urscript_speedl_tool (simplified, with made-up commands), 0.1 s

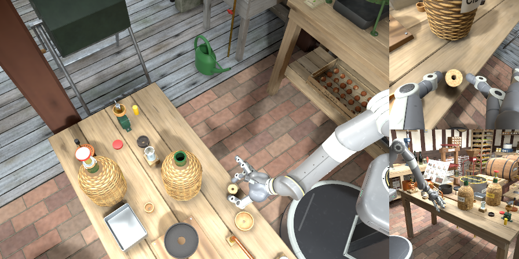R 156 1214 425, -67 72 20, 25 -4 97, 54, tips 0 -39 176, 30 125 157, 0 38 178, -30 124 157. Base. Camera 1249, 0 86 50, 100 0 0

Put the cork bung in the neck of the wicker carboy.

speedl(in_tool([-0.003, -0.003, -0.005, 0.00, 0.00, 0.00]), a=5)
rq_move(183)
set_thumb([0.000, 0.056, 0.000])
set_index([0.000, 0.000, 0.000])
set_middle([0.000, -0.060, 0.000])
set_ring([0.000, 0.000, 0.000])
set_base([0.000, 0.000, 0.00])
